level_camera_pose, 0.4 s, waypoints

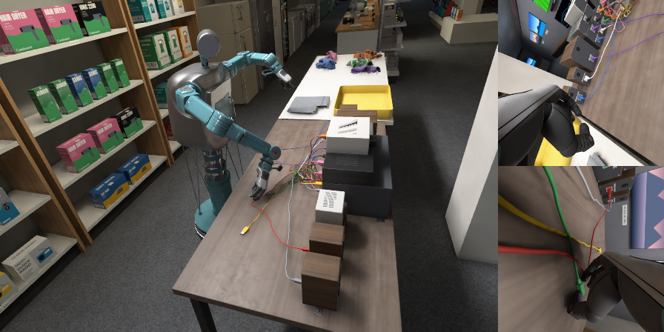R -84 829 1076, -63 78 -2, 3 0 -100, 11, tips 17 28 106, 18 65 108, 6 43 75. L 183 601 1843, 21 96 19, -69 0 73, 8, tips 18 -30 106, 18 -64 107, 6 -43 74. Base. Camera 830, -6 52 85, 99 12 0
R479707519437578498503500400011t500500500i500500500m500500500 L546650711521596519431500573008t500500500i500500500m500500500 B500500500

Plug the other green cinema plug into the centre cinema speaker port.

R479707519437578498503500400003t500504500i501492500 Lt500501500
